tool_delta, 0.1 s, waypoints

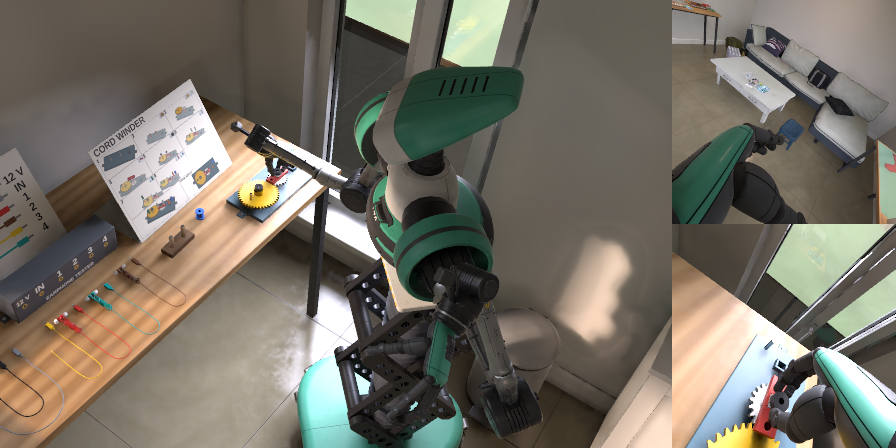R -61 1550 1713, 0 100 0, 62 0 78, 18, tips 15 29 124, 24 62 125, 6 63 125, -10 43 56, -22 42 51. L 158 1044 657, -83 53 -14, -26 -15 95, 96, tips 15 12 123, 21 -106 124, 4 -106 125, -13 -107 122, -28 -104 102. Base. Camera 1613, 6 72 69, 100 -8 0

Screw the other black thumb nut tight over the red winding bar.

R500500491499500450504t499498500i500503500m500503500r500500500l500500500 L500499499500500500500 B500500499
